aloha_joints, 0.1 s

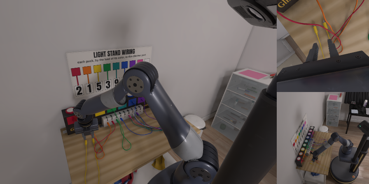R joints -36 48 75 -11 50 55, 524 293 100, 20 -4 -98, -22 -98 0, 30. Torso joints 445. Base. Camera -84 386 712, 73 -49 -49, -53 -85 5
[-0.623, 0.835, 1.309, -0.200, 0.868, 0.961, 0.28, 0.445, 0.000, 0.000, 0.000]

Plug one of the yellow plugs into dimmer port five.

[-0.622, 0.934, 1.218, -0.200, 0.856, 0.971, 0.28, 0.445, 0.000, 0.000, 0.000]
